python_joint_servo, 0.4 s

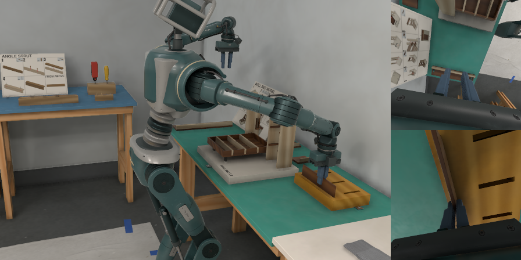R joints 82 58 -105 81 -91 68 -65, 489 -387 73, -1 0 -100, 100 -2 -1, 5. L joints 115 66 -88 105 -73 111 -49, 400 330 390, 0 0 -100, -100 2 0, 24. Torso joints 407. Base. Camera -489 -1543 744, 35 88 -32, 93 -35 3
right.servo_j([1.434, 1.015, -1.829, 1.421, -1.586, 1.194, -1.135])
right.gripper.move(0.005)
left.servo_j([2.003, 1.146, -1.529, 1.826, -1.272, 1.943, -0.847])
left.gripper.move(0.024)
torso.move(0.407)
base.move(0.000, 0.000, 0.000)

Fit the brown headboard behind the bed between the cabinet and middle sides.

right.servo_j([1.515, 1.048, -1.794, 1.477, -1.571, 1.301, -1.120])
right.gripper.move(0.000)
